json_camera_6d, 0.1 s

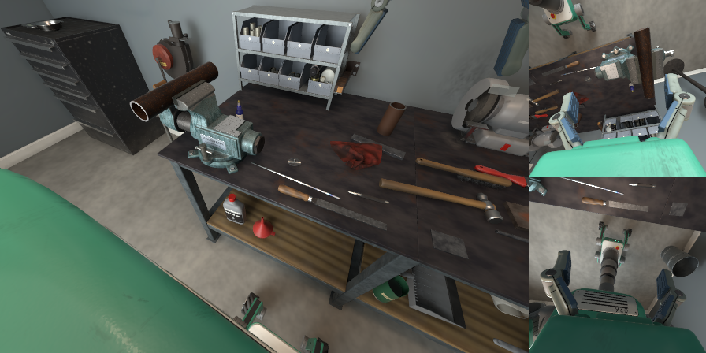R 171 -127 212, 0 67 75, 87 37 -33, 116. L -227 -378 305, 0 67 75, -87 -37 33, 116. Camera 500, 0 -66 -75
{"right": {"position": [0.171, -0.127, 0.212], "rotation": [0.499, -0.647, 0.576, 0.867, 0.371, -0.333], "gripper": 0.116}, "left": {"position": [-0.227, -0.378, 0.305], "rotation": [-0.499, 0.646, -0.577, -0.867, -0.372, 0.333], "gripper": 0.116}}

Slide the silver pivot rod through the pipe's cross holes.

{"right": {"position": [0.174, -0.126, 0.211], "rotation": [0.499, -0.648, 0.575, 0.867, 0.372, -0.332], "gripper": 0.116}, "left": {"position": [-0.226, -0.377, 0.307], "rotation": [-0.507, 0.643, -0.575, -0.862, -0.377, 0.339], "gripper": 0.076}}
